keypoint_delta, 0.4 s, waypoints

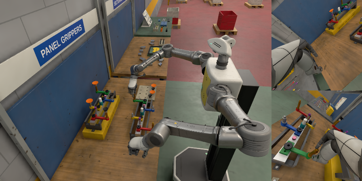R -65 977 1294, -1 100 -3, -34 -3 -94, 14, tips 15 30 134, 16 71 136, 7 47 74, -11 44 68. L -26 801 556, 0 100 0, 92 0 -38, 26, tips 14 -21 134, 16 -80 136, 7 -47 80, -11 -44 71. Base. Camera 1134, -3 58 81, 100 5 0

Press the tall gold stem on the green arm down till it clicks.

R499486497500499501503500509t500499500i500500500m499500506r500499503 L500500500504500498496500501t500500500i499500500m500500500r500500500 B500500500
